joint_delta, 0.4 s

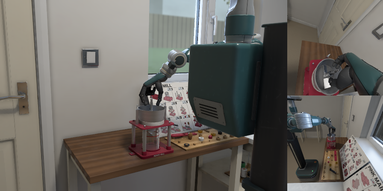R joints 110 43 -110 115 89 -43 22, 494 -4 225, -2 1 -100, 61 80 0, 38, tips 15 20 125, 23 73 125, 6 73 126, -10 40 66, -21 39 59. Torso joints 677. Base. Camera -410 549 445, 86 -49 -18, -49 -87 2

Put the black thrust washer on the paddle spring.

R558586533530598432418501t500499500i500500500m500500500r500500500l500500500
